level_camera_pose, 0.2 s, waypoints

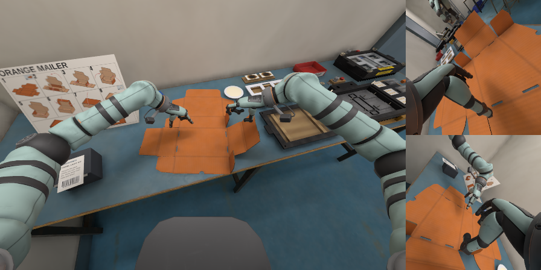R 123 394 341, -25 97 0, -93 -24 29, 32, tips 13 9 91, 13 69 91, 5 37 63. L -93 479 383, 2 100 1, -98 2 -22, 56, tips 12 8 104, 13 -85 105, 5 -37 62. Base. Head 0 46. Camera 553, 0 83 56, 100 0 0
R531599335475597500407476529032t500500500i500500500m500500500 L477620346502600501402502478056t500500500i500500500m500500500 B500500500 E500500

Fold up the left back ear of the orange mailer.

R520604336483599500405483526031m500500499 L467622354507600503407507465041t500488491i500511491
